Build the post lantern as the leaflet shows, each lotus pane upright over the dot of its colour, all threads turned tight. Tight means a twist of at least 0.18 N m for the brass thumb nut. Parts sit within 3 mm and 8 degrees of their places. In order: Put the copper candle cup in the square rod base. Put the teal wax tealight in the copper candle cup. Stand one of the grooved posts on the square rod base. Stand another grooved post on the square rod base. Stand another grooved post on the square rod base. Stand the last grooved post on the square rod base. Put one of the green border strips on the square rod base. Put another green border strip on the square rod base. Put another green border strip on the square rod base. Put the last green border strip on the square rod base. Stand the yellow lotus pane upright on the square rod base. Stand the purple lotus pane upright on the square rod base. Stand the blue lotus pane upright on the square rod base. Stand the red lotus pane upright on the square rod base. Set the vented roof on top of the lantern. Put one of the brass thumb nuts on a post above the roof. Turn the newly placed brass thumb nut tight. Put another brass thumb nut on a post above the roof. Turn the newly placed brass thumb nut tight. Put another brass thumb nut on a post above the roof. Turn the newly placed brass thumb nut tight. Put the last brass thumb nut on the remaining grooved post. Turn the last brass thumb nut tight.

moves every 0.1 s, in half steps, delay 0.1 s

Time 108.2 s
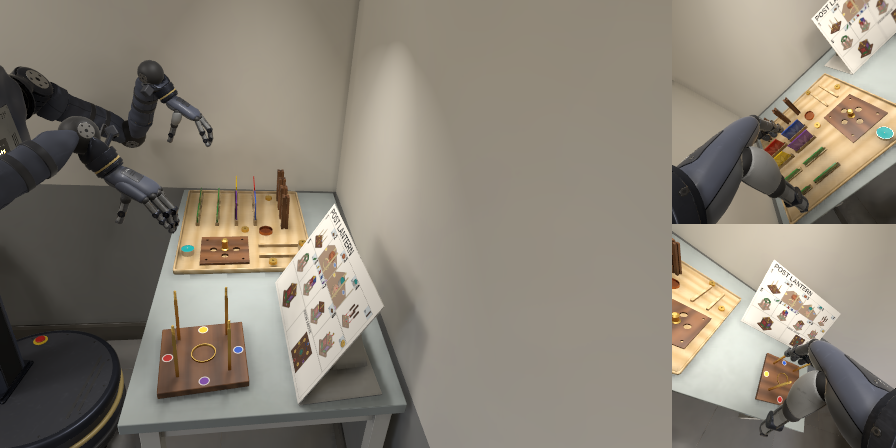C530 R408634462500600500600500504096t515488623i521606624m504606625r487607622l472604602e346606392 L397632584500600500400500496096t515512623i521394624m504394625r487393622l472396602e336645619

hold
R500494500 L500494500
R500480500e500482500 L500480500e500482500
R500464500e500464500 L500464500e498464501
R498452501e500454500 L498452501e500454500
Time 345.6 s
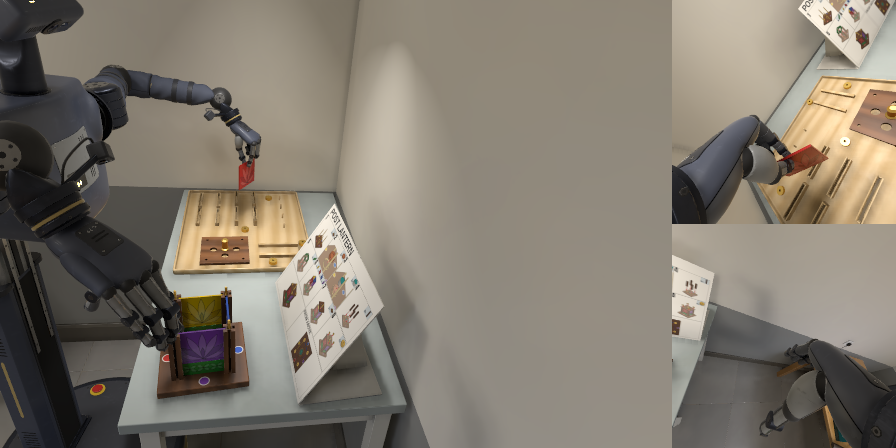C530 R447601353500600500596500473096t515488623i521606624m504606625r487607622l472604602e361587320 L440651596500600500405500532000t515462625i516447626m507456569r490459561l479460555e340594594

L496480412498536501500e507498502
L496484414500536500500e516498504
L497486416500538500500t502495499i501504499m500500499r499499499e518498506
L497486416498538501500e522500507
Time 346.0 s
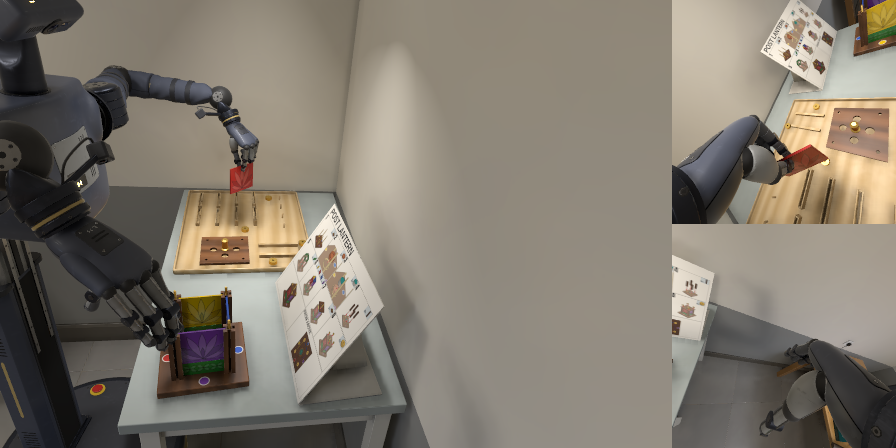C530 R447601353500600500596500473096t515488623i521606624m504606625r487607622l472604602e361587320 L439647577500600500418500557000t515462625i517447626m507456569r490459561l479460555e342594594

L495486419498536501500e529498507
L495488419498536501500e533494508
L495490419500538500500e539494508
L496488420500538500500e541498508
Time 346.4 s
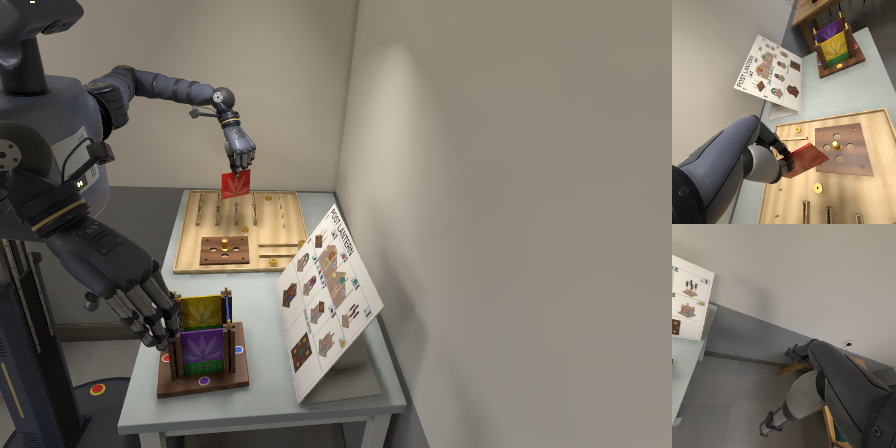C530 R447601353500600500596500473096t515488623i521606624m504606625r487607622l472604602e361587320 L438644559500600500437500578000t516461625i517446626m507456568r490459561l479460555e347594596

L496488420498536501500
L496490420498536501500
L496492420500536500500
L496490422500536500500
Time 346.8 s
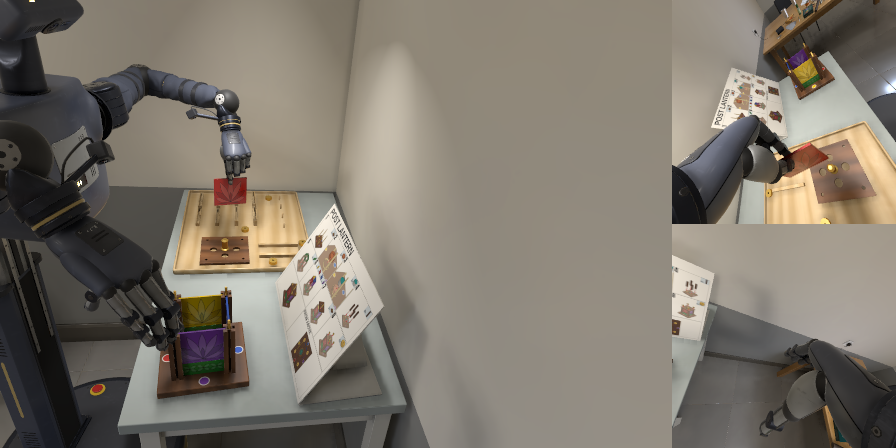C530 R447601353500600500596500473096t515488623i521606624m504606625r487607622l472604602e361587320 L437642542500600500461500592000t516461625i517446626m507456568r490458561l479460555e358592598

L496490420498536501500
L496490420498536501500
L494490421500536500500
L495492423500536500500
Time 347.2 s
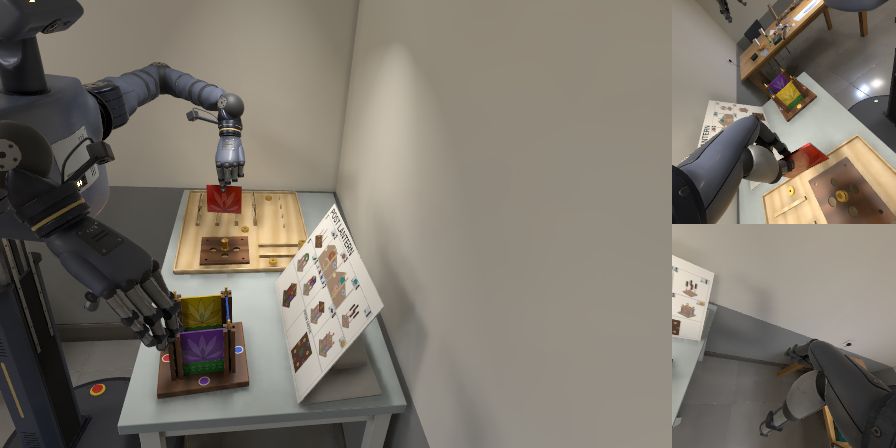C530 R447601353500600500596500473096t515488623i521606624m504606625r487607622l472604602e361587320 L437640524500600500487500599000t516461625i517446626m507456568r490458561l479460555e373589598

L496492420500538500500
L496490420498538501500e591482475
L496490420498536501500e592480466
L495492419500536500500e593478459
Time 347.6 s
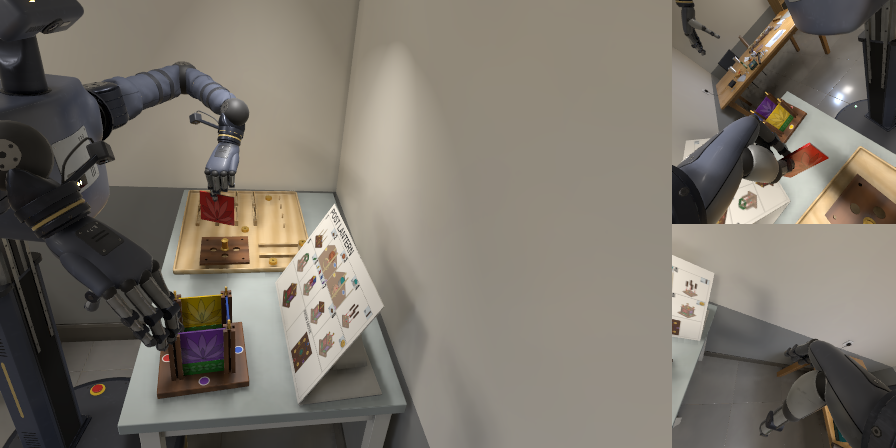C530 R447601353500600500596500473096t515488623i521606624m504606625r487607622l472604602e361587320 L436638509500600500513500599000t516461625i517446626m507456568r490458561l479460555e393586593

L495492419499536498500
L497490418498536499500
L495490417498536501500
L495492417500536500500
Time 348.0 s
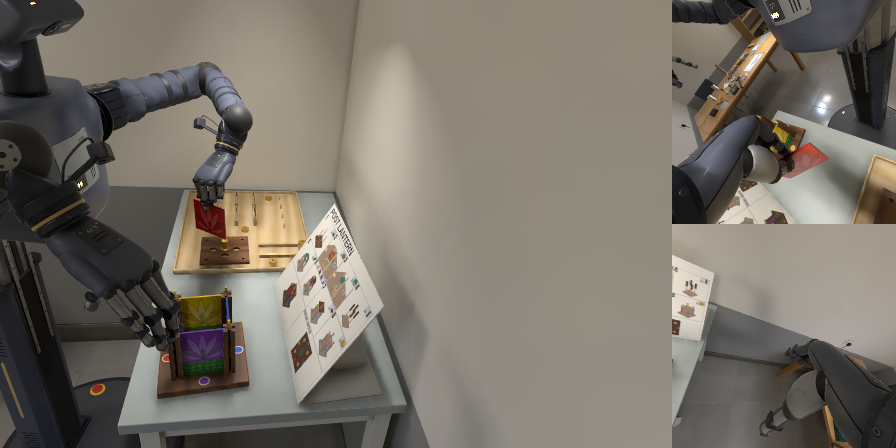C530 R447601353500600500596500473096t515488623i521606624m504606625r487607622l472604602e362588320 L435636489500600500542500591000t516461625i517446626m507456568r490458561l479460555e413582583

L494492415500536500500e582488419
L494494413498536501500e577490408
L496494412498536501500e570496403
L495494410500536500500e563500399
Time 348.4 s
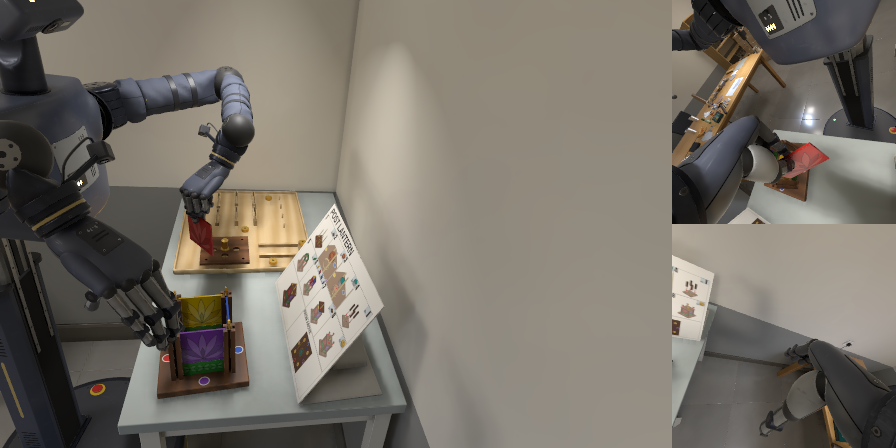C530 R447601353500600500596500473096t515488623i521606624m504606625r487607622l472604602e361587320 L434635470500600500565500576000t516461625i517446626m507456568r490458561l479460555e431580565

L495494408499536498500e556502388
L494496406499538498500e547502385
L493500403500538500500e538506376
L493504401498536501500e528510377
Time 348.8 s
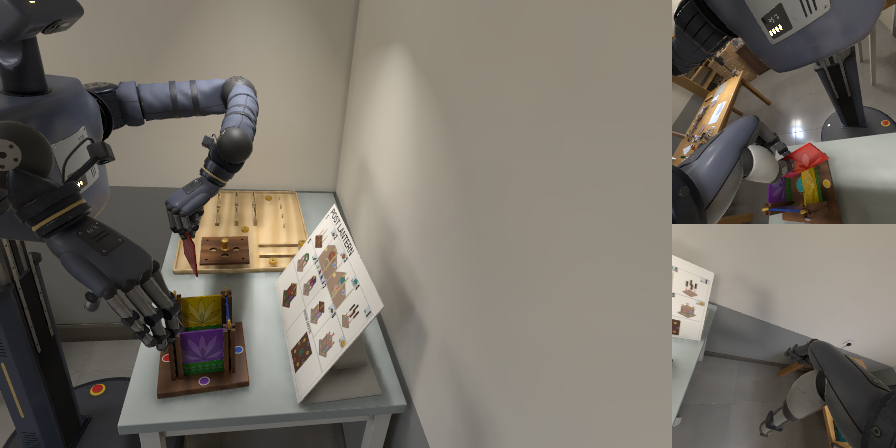C530 R447601353500600500596500473096t515488623i521606624m504606625r487607622l472604602e361587320 L433634450500600500584500554000t516461625i517446626m507456568r490458561l479460555e444580541

L495510402498534501500e517512376
L496518412499532498500
L494534437499524498500
L497542464499516498500e499540449
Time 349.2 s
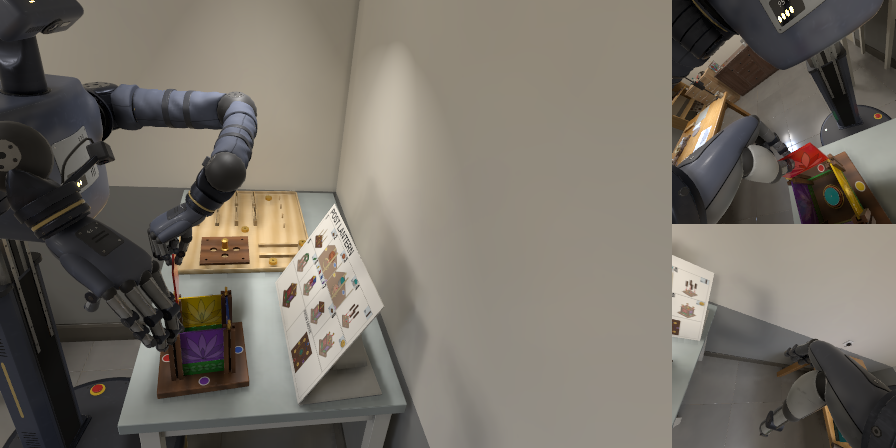C530 R447601353500600500596500473096t515488623i521606624m504606625r487607622l472604602e361587320 L432637430500600500595500532000t516461625i517446626m507456568r490458561l479460555e448583514

L501540487500508500500e500540477
L500530500e499534496
L501516502
hold
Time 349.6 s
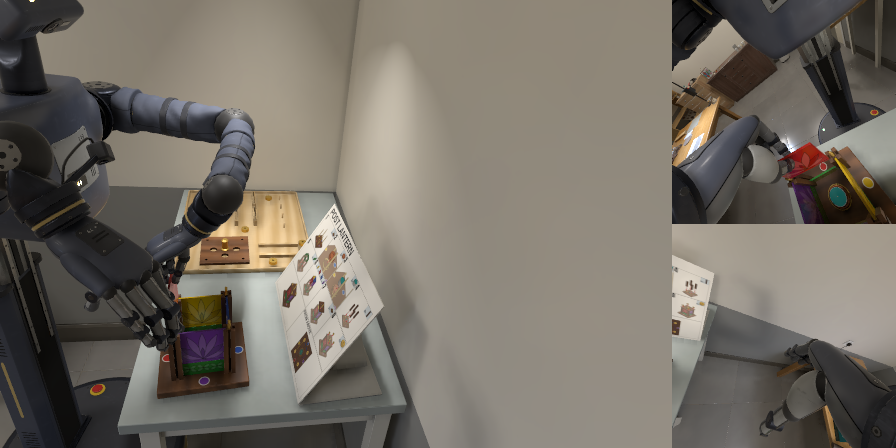C530 R447601353500600500596500473096t515488623i521606624m504606625r487607622l472604602e361587320 L432645427499600500596500527000t516461625i517446626m507456568r490458561l479460555e448591507

L498500501499500498500
hold
hold
hold
